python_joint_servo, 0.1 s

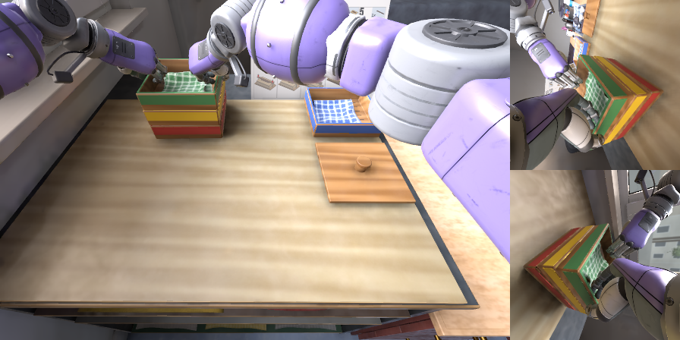R joints 125 2 -93 51 76 -39 -43, 746 98 153, 68 -17 -71, 13 99 -11, 18, tips 16 30 124, 23 64 126, 7 63 125, -10 40 66. L joints 120 45 -82 61 106 -47 -94, 746 275 155, 68 18 -71, -11 98 15, 18, tips 15 -30 124, 24 -63 125, 6 -63 125, -10 -40 66. Torso joints 298. Base. Head 0 50. Camera 197 0 435, 64 0 -77, 0 -100 0
right.servo_j([2.176, 0.029, -1.621, 0.892, 1.322, -0.679, -0.743])
right.gripper.move(0.018)
right.move_thumb(0.016, 0.030, 0.124)
right.move_index(0.023, 0.064, 0.126)
right.move_middle(0.007, 0.063, 0.125)
right.move_ring(-0.010, 0.040, 0.066)
left.servo_j([2.094, 0.787, -1.434, 1.070, 1.851, -0.820, -1.643])
left.gripper.move(0.018)
left.move_thumb(0.015, -0.030, 0.124)
left.move_index(0.024, -0.063, 0.125)
left.move_middle(0.006, -0.063, 0.125)
left.move_ring(-0.010, -0.040, 0.066)
torso.move(0.298)
base.move(0.000, 0.000, 0.000)
head.move(0.002, 0.872)

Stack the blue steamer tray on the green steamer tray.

right.servo_j([2.194, 0.026, -1.606, 0.889, 1.335, -0.701, -0.755])
right.gripper.move(0.019)
left.servo_j([2.114, 0.787, -1.429, 1.071, 1.845, -0.842, -1.630])
left.move_index(0.024, -0.064, 0.125)
left.move_middle(0.006, -0.064, 0.125)
head.move(0.001, 0.872)
